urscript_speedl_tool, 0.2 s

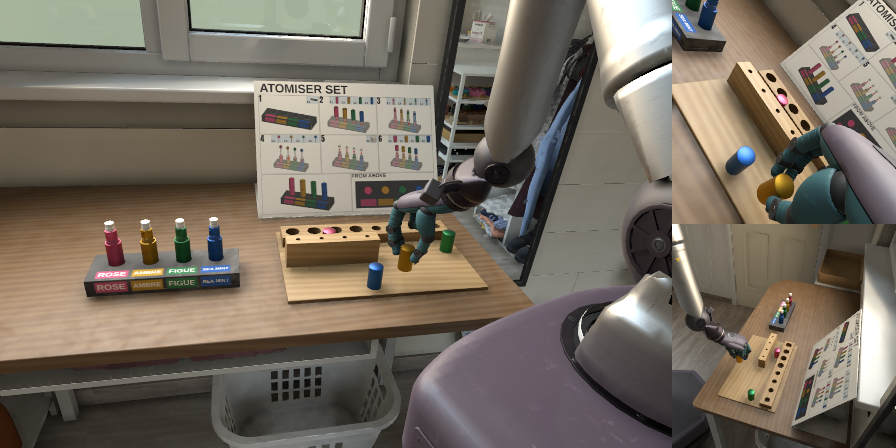R 148 400 664, -3 100 3, -63 -4 78, 18, tips 15 30 124, 24 62 125, 6 63 125, -10 40 61, -21 40 55. Camera 479, 3 47 88, 100 -7 0

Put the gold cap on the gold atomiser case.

speedl(in_tool([0.147, 0.122, -0.117, 0.00, 0.00, 0.05]), a=5)
rq_move(246)
set_thumb([0.000, 0.000, 0.000])
set_index([0.000, 0.000, 0.000])
set_middle([0.000, 0.000, 0.000])
set_ring([0.000, 0.000, -0.005])
set_little([0.000, 0.000, 0.000])
